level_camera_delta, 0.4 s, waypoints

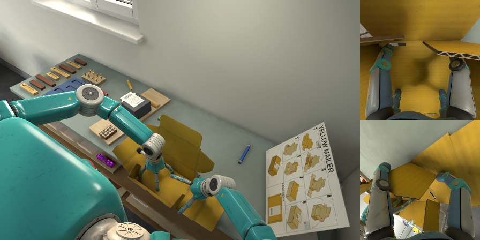R 63 857 426, -47 82 33, -44 11 -89, 126, tips 0 -77 121, 50 0 123, 0 97 107, -98 0 106. L -79 887 517, 0 100 0, -16 0 99, 126, tips 0 73 123, 72 0 124, 0 -72 123, -73 0 123. Base. Camera 1699, 2 72 70, 100 -3 0

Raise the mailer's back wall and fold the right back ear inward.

R482496507505519513500t500503501i500500500m500501499r499500499 L499509502500499499500t500500500i492500502m500503501r501500501 B500500500
